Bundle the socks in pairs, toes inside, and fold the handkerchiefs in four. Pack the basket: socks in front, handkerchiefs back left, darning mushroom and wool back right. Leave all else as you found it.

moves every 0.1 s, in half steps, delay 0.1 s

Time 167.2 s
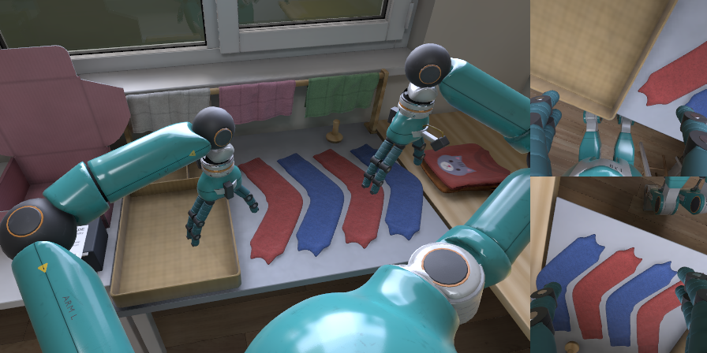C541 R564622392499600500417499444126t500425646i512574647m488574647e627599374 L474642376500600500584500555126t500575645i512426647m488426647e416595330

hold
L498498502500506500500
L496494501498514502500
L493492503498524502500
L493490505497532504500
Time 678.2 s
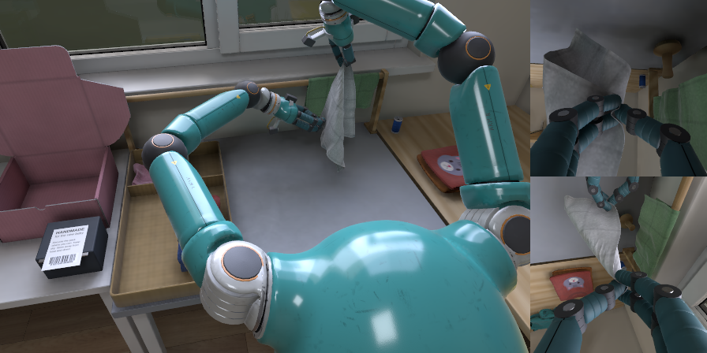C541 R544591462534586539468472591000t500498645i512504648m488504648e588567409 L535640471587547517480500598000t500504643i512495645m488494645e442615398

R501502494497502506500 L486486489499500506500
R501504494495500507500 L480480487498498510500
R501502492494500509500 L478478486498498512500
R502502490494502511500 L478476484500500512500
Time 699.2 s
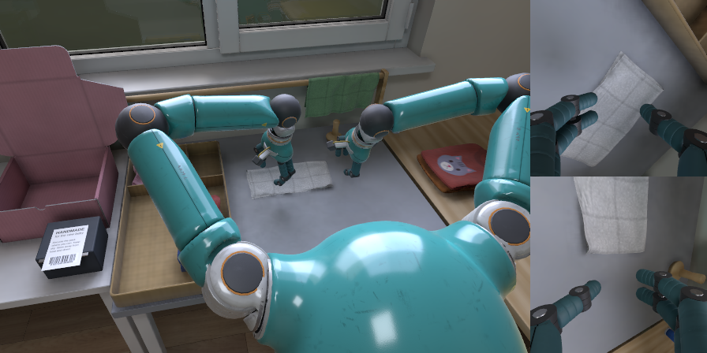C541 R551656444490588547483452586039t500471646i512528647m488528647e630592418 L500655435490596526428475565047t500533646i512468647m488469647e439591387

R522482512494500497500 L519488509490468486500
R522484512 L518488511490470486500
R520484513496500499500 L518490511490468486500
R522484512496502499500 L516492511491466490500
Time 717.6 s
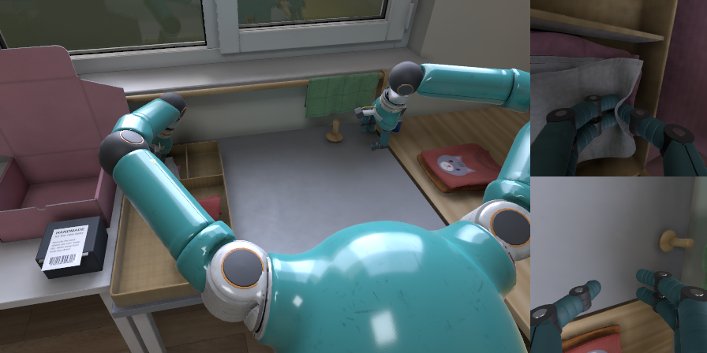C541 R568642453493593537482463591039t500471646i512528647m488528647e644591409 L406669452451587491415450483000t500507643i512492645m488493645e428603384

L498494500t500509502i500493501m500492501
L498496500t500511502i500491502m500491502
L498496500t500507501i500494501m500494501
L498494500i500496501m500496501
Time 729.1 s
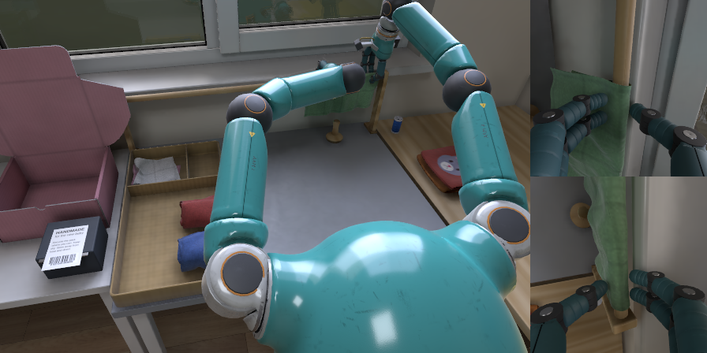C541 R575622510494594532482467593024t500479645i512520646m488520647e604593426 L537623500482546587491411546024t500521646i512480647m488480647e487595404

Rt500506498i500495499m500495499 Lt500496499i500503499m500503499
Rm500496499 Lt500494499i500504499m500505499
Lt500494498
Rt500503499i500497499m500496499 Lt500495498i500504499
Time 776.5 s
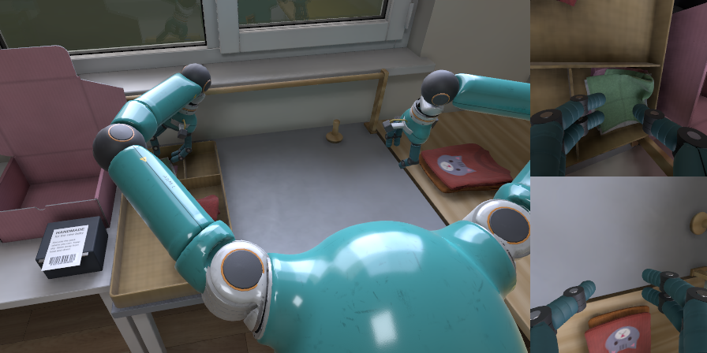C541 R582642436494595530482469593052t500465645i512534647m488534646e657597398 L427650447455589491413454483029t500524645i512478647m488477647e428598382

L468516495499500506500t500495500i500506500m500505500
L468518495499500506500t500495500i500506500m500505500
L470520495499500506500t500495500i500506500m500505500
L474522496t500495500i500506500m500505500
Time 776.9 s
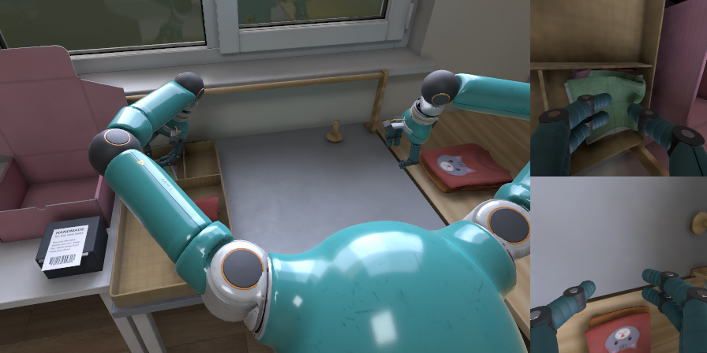C541 R582642436494595530482469593052t500465645i512534647m488534646e657597398 L420653446451587490415450483017t500518645i512485647m488483647e426600380

L475524494499500504500t500495500i500506500m500505500
L475524494t500495500i500506500m500505500
L478520496500500502500t500495500i500506500m500505500
L484514497500500502500t500495500i500505500m500505500
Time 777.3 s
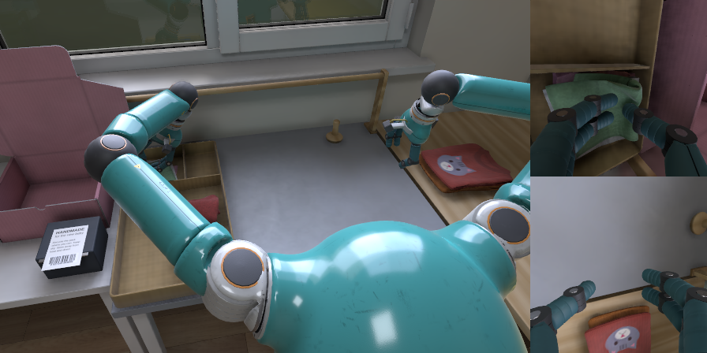C541 R582642436494595530482469593052t500465645i512534647m488534646e657597398 L415658444449585490416448484005t500512645i512492647m488488647e424602379

L492508499t500495500m500506500
Lt500495500m500506500
Lt500498499i500503499m500502499
Lt500495498i500505498m500504498
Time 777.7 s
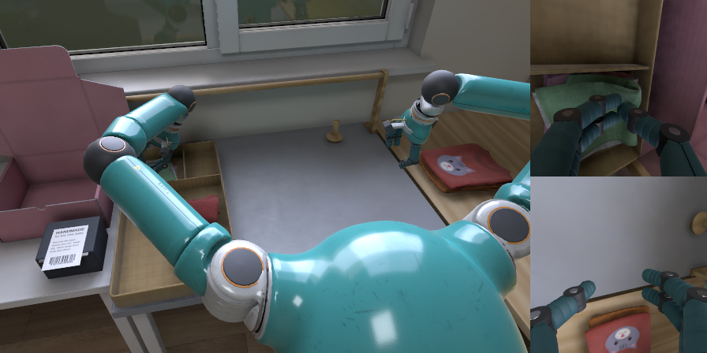C541 R582642436494595530482469593052t500465645i512534647m488534646e657597398 L413660444448585489417447484000t500507645i512495647m488494647e423603379

Lt500494498m500504498
Lt500494498i500505498
Lt500498500i500502499m500501500
Lt500499499
hold
Lt500499499i500502499
Lt500498499
hold
L496504499
L494506499
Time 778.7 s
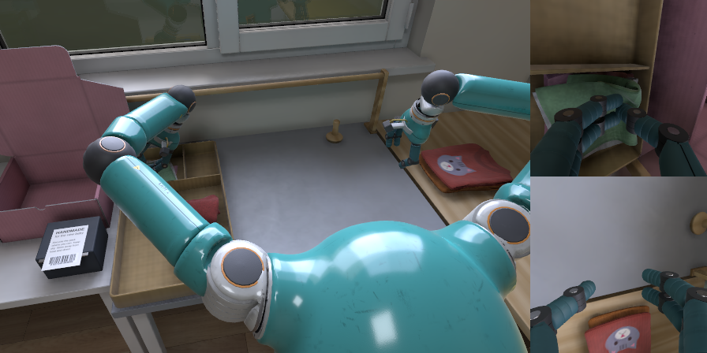C541 R582642436494595530482469593052t500465645i512534647m488534646e657597398 L413660444448585489417447484000t500506645i512497647m488495646e423603379

L492508499
L492508499
L492508497
L492508497
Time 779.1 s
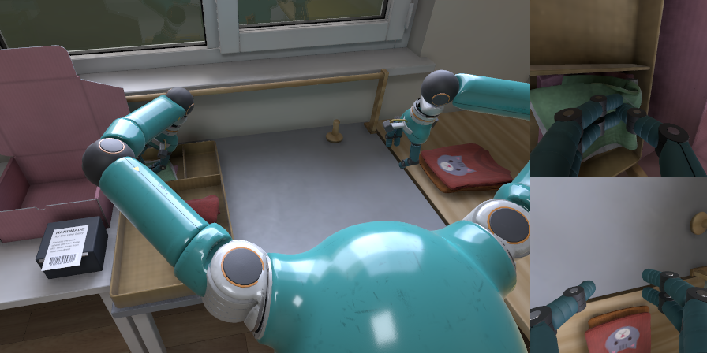C541 R582642436494595530482469593052t500465645i512534647m488534646e657597398 L411662444448585490417447484000t500506645i512497647m488495646e423604378

L492508499
L492508499
L492508499i500505499
L492508499t500495498i500507498m500504499
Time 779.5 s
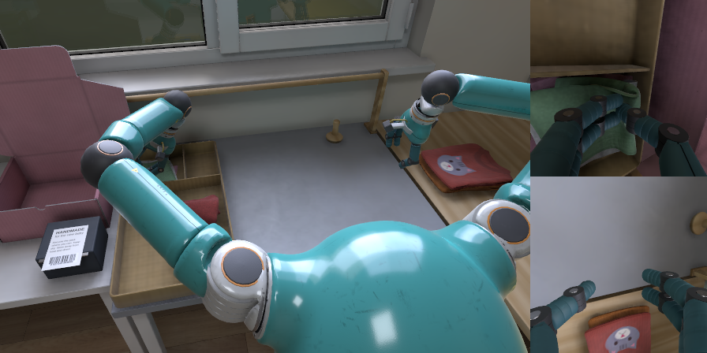C541 R582642436494595530482469593052t500465645i512534647m488534646e657597398 L410663443448585489417447484000t500506645i512497647m488495646e422604378

L490508498m500504498e499496496
L490506498
L492506499
L492508497t500495498
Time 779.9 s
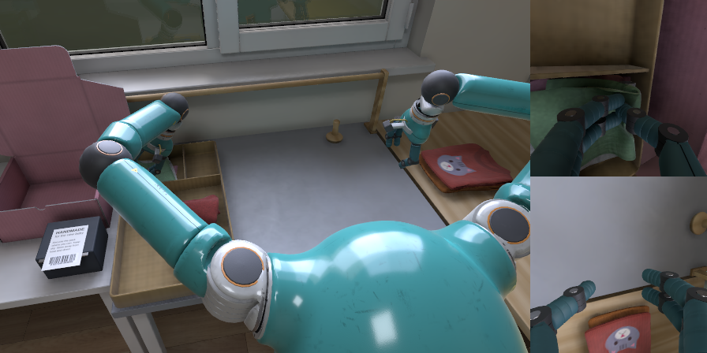C541 R582642436494595530482469593052t500465645i512534647m488534646e657597398 L408665443448585489417447484000t500505645i512498647m488497646e422604377

L490508496
L490506498
L492506499
L492506499
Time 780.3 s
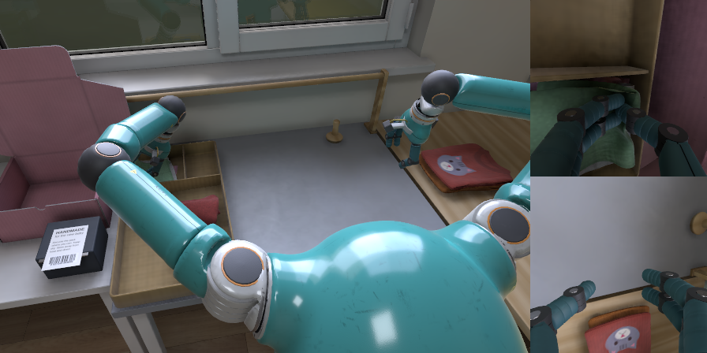C541 R582642436494595530482469593052t500465645i512534647m488534646e657597398 L406666443448585489417447484000t500505645i512498647m488497646e421605377

L492508499
L492508499
L492508499
L492508499
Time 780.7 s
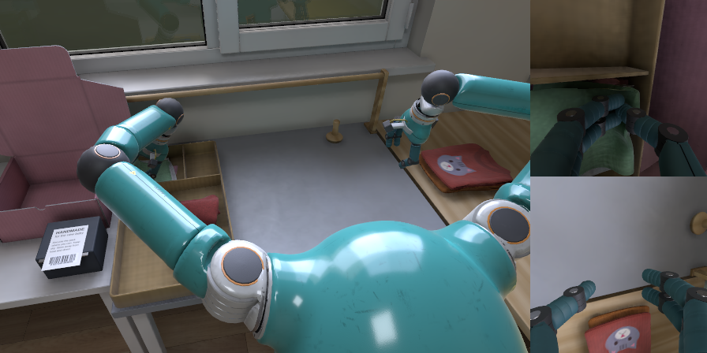C541 R582642436494595530482469593052t500465645i512534647m488534646e657597398 L404668442448585489417447484000t500505645i512498647m488497646e420606376

L494506499
hold
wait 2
L500502500
L498506500
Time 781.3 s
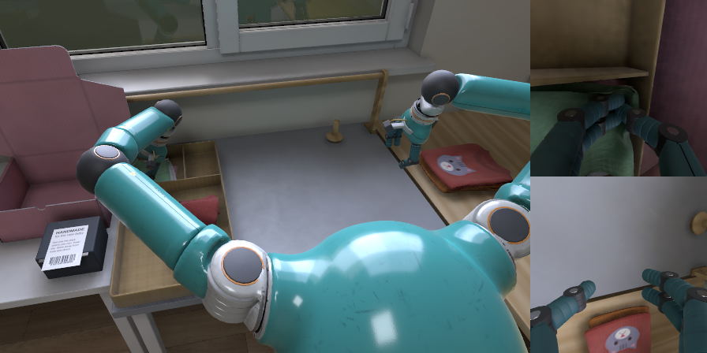C541 R582642436494595530482469593052t500465645i512534647m488534646e657597398 L403669442448585489417447484000t500505645i512498647m488497646e420606376

L498510500
L496512499
L496514499
L494512499
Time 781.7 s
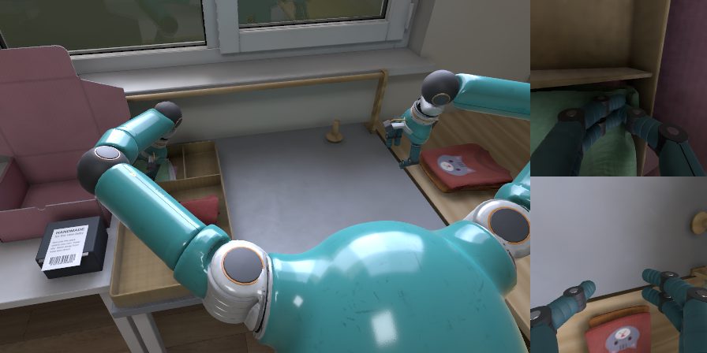C541 R582642436494595530482469593052t500465645i512534647m488534646e657597398 L403670442448585489417447484000t500505645i512500646m488497645e420607376

L492510499
hold
L494512497
L494510497
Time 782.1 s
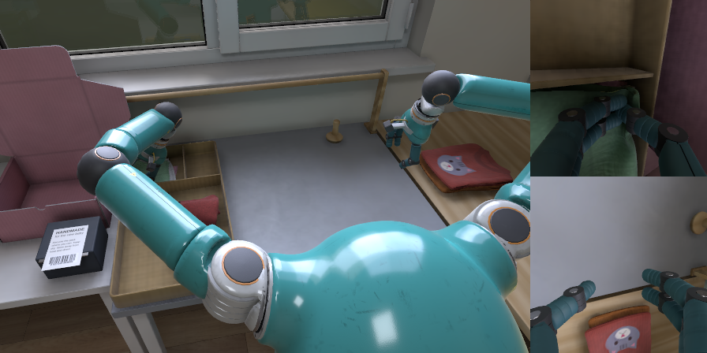C541 R582642436494595530482469593052t500465645i512534647m488534646e657597398 L403671442448585490417447484000t500505645i512501645m488498645e420607376

hold
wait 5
L494496499
L498482500
L504470501
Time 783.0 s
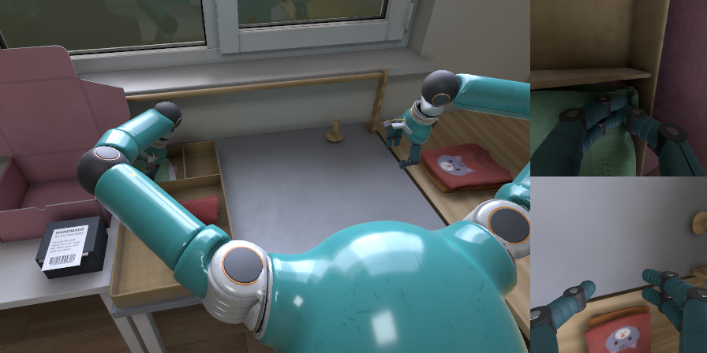C541 R582642436494595530482469593052t500465645i512534647m488534646e657597398 L403670442448585489417447484000t500505645i512501646m488497645e420607376

L513460504502500498500t500495498
L519460507503500494500
L523462510501500494500m500503499
L525462510501500494500
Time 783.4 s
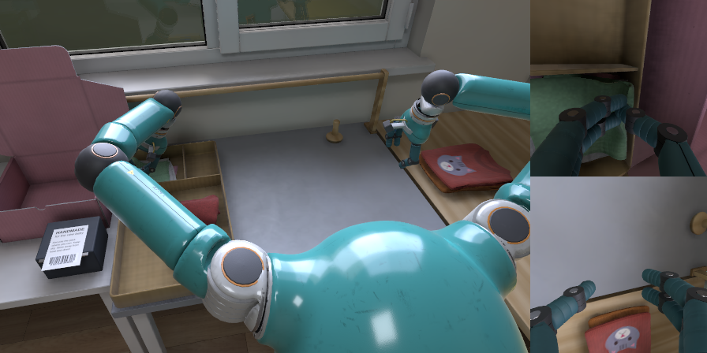C541 R582642436494595530482469593052t500465645i512534647m488534646e657597398 L406662443451586491415450483000t500505645i512501646m488497645e420604375

L525462510501500494500i500503499
L525464508501500492500t500498499i500498500m500501500
L529468507502500490500
L529468507502500488500t500499500i500497500m500501500
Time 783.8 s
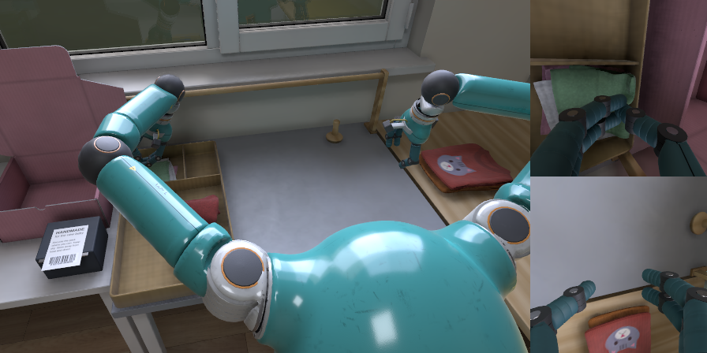C541 R582642436494595530482469593052t500465645i512534647m488534646e657597398 L411654445455589491413454483000t500505645i512500646m488496646e422601377

L529468507502500488500t500500499m500501500
L523474506501500492500i500497501
L519480505501500494500
L510488502i500498500m500502499
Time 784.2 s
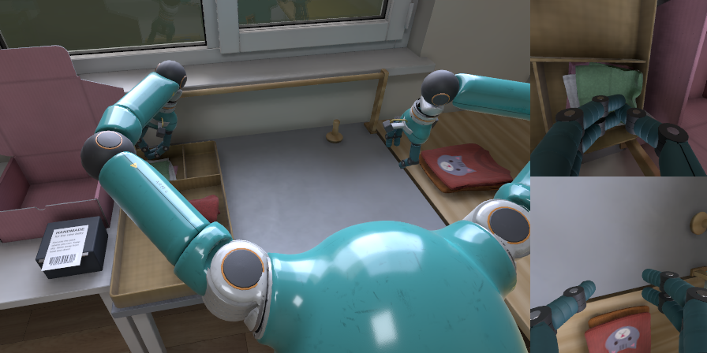C541 R582642436494595530482469593052t500465645i512534647m488534646e657597398 L417648446462592493410461482000t500505644i512499645m488496646e424599378

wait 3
Li500497501
L502502500t500501500m500501500
L510500502500500498500t500509501i500488503m500493501
L520496503t500525502i500473504m500479502
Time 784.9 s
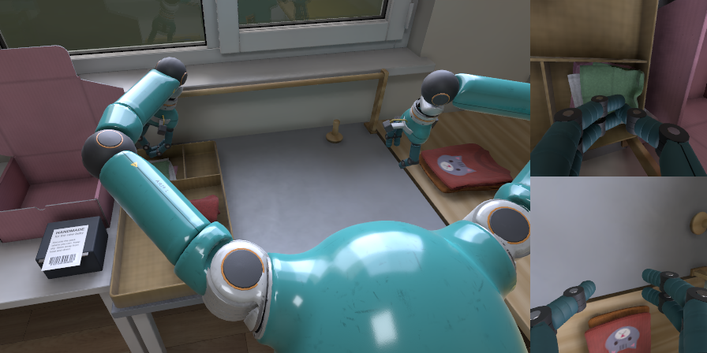C541 R582642436494595530482469593052t500465645i512534647m488534646e657597398 L418647446463592493409462482000t500505644i512499645m488496646e424599378

L528494505t500533501i500468502m500474501
L532494503500500498500t500527500i500471500m500474500
L534494504i500483499m500481499
L534494504500500498500
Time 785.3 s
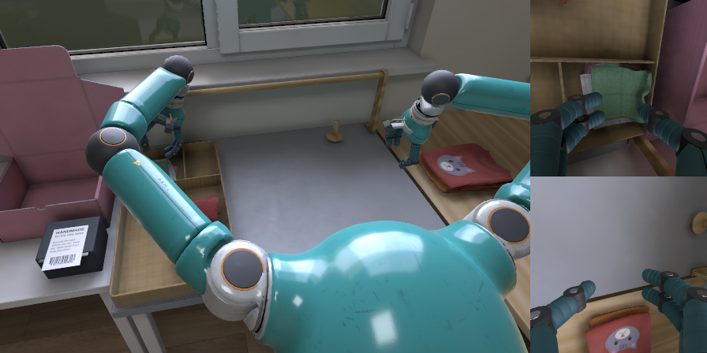C541 R582642436494595530482469593052t500465645i512534647m488534646e657597398 L424646447464593493409463482046t500534646i512470648m488474648e426598379

L534494504500500498500t500501500i500497499e513488508
L534494506500500498500
L536494506501500496500
L534496504i500501500
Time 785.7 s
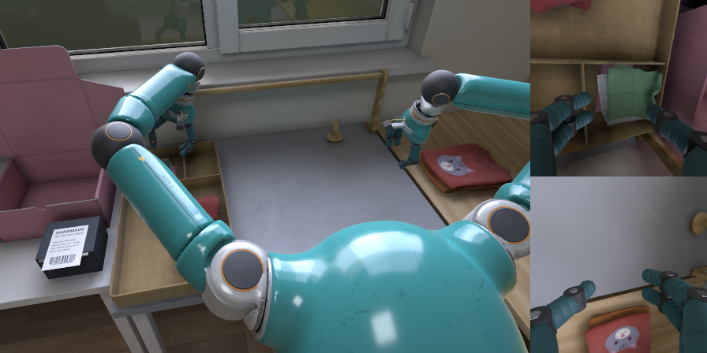C541 R582642436494595530482469593052t500465645i512534647m488534646e657597398 L431644448465593493408464482061t500540645i512461647m488463647e428596381

L528496503t500499500
L520496503
L510498502
hold
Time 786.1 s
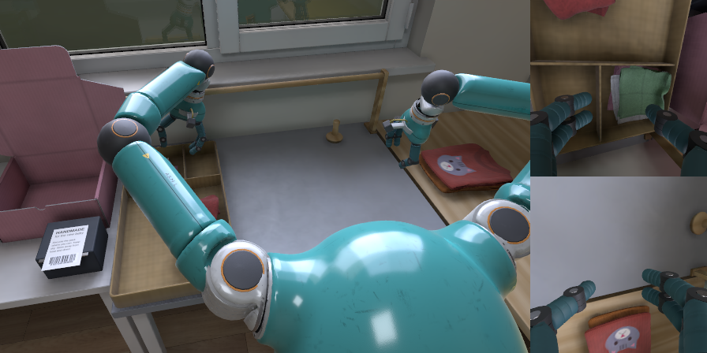C541 R582642436494595530482469593052t500465645i512534647m488534646e657597398 L437644449466594493408466482060t500539646i512462647m488462647e431596383

L500500500
hold
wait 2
Re499514508
Re498524514
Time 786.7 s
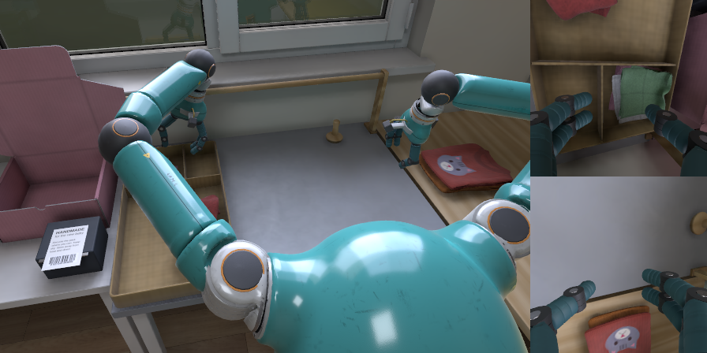C541 R582642436494595530482469593052t500465645i512534647m488534646e657597398 L438644449466594493408466482060t500539646i512462647m488462647e431596383

Re498524514
Re496522513
Re495526515
Re495524517 L500500500
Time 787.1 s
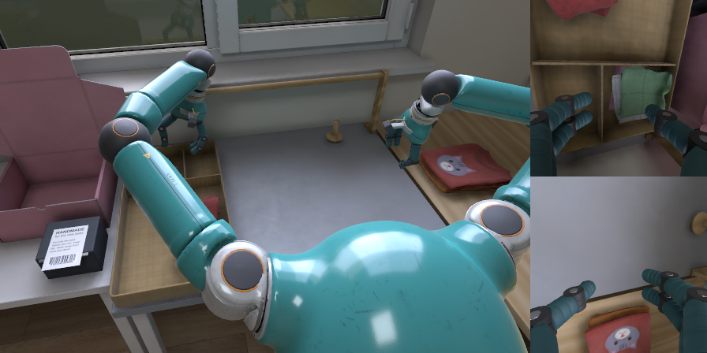C541 R582642436494595530482469593052t500465645i512534647m488534646e657602401 L438643449466594493408466482060t500539646i512462647m488462647e431596383

Re493524517
Re490534521
Re487550530
Re483566540
Re478584549
R498500500e486554532
Re464620569
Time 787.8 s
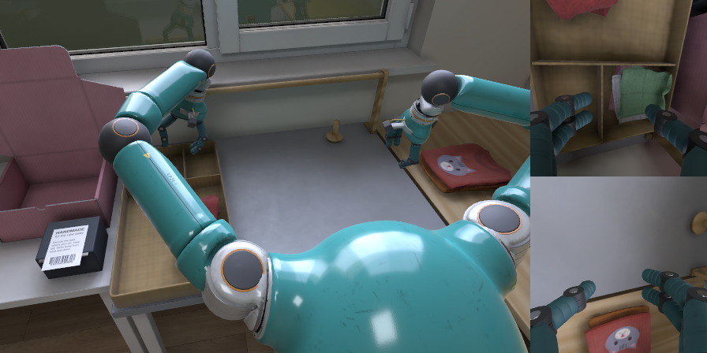C541 R582642436494595530482469593052t500465645i512534647m488534646e657604402 L438643449466594493408466482060t500539646i512462647m488462647e431596383

R502504502498502500500t500498500i500502500m500502500e459624566 Lt500498500i500502500m500502500e500502500
R515498496498504500500t500493500i500507500m500507500e463610551 L514500502502502498500t500495500i500505500m500505500
R534496490496508499500e494560511 L531496509505506497500t500495500i500505500
R550492482494512499500 L549492512507512495500t500499500i500501500m500501500
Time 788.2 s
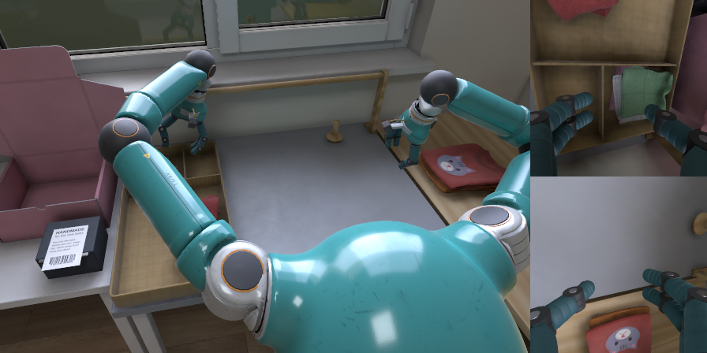C541 R582642435494595529482470594056t500463645i512536647m488536647e651623412 L439644449467594494408466482057t500537646i512464647m488464647e431596383

R561492476494512499500 L559492512507514495500t500495499i500504499m500504499
R565492474492514499500 L564492515509514495500t500499500i500501500m500501500
R567492475492514499500 L566494517509516495500t500495499i500504499m500504499
R563490476492514499500e547464425 L562496516507514495500t500500501i500501500m500501500
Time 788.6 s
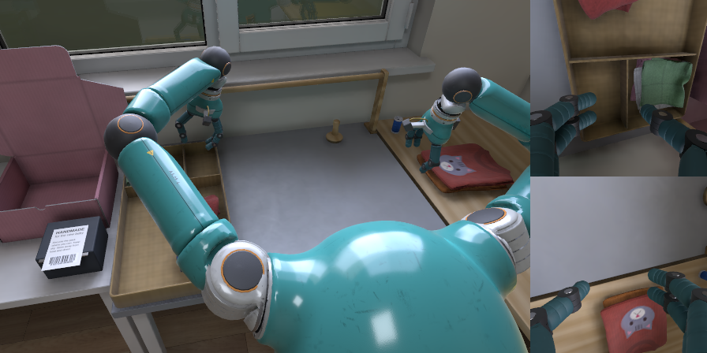C541 R595641431497597525491474596065t500458645i512541647m488541646e661620402 L451642452470595502405470490048t500533645i512468646m488468646e433595385

R559490477492512497500e534488445 L557494514507514495500
R552492478494510497500 L553494513507512495500t500501500
R548496482494510499500e516526478 L546496514507510495500
R545496483494510499500e519516471 L545496512507510497500
